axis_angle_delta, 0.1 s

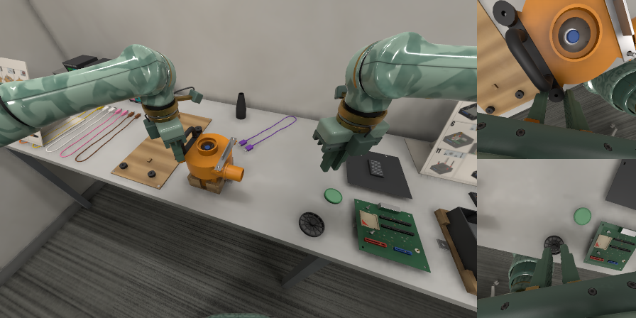R 441 -210 981, 0 -2 -100, 17 -99 2, 14. L 510 162 949, 0 0 -100, -87 -49 0, 25. Base. Head 0 48. Camera 179 0 1292, 67 0 -74, 0 -100 0

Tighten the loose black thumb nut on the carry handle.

right position: 0.0 0.0 0.0
left position: 0.0 -0.1 -0.1; rotation: 0.00 0.00 1.00 14.4; gripper: 3.7
base: 0.0 0.0 0.0
